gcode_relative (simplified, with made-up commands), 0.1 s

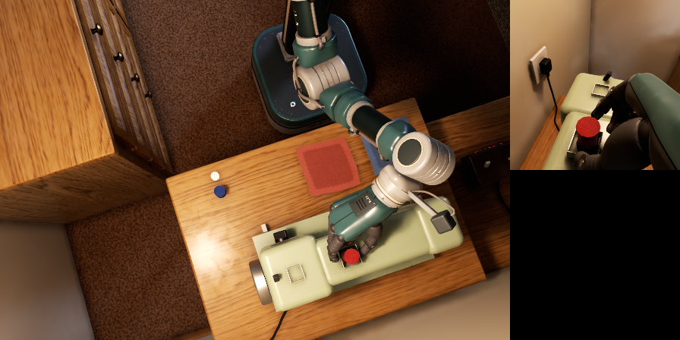R 633 -242 301, 55 -15 -82, -8 -99 13, 26, tips 15 18 124, 15 75 126, 6 43 74, -10 41 64, -22 40 59. Camera 552 -387 1120, -14 4 -99, 32 95 -1

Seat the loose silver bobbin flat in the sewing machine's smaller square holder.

G91 G1 X-12.0 Y-4.7 Z2.9 A0.0 B0.0 C0.0 S25.1
M100 (ring) 0.0 -0.5 0.9
M100 (little) 0.9 -1.0 0.6
